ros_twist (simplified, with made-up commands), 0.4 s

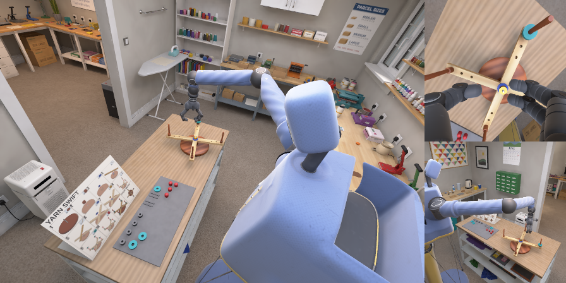R 892 -477 218, -1 2 -100, -62 -79 -1, 47, tips 0 -36 158, 15 34 160, -15 34 160. Base. Camera 89 475 1093, 40 -65 -65, -78 -61 13

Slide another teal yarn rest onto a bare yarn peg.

twist: {linear: {x: -0.075, y: 0.225, z: -0.036}, angular: {x: -0.02, y: 0.00, z: -0.28}}
gripper: {position: 0.047}
thumb: {thumb_x: 0.000, thumb_y: 0.000, thumb_z: 0.000}
index: {index_x: 0.000, index_y: 0.000, index_z: 0.000}
middle: {middle_x: 0.000, middle_y: 0.000, middle_z: 0.000}
cmd_vel: {linear: {x: 0.000, y: 0.000}, angular: {z: 0.000}}
